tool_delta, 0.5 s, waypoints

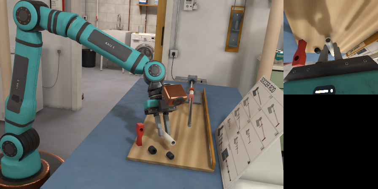R 107 408 907, 20 86 -47, 93 -3 36, 18. Camera 1264, 2 29 96, 100 -6 0

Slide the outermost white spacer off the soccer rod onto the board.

R524496518500502493482
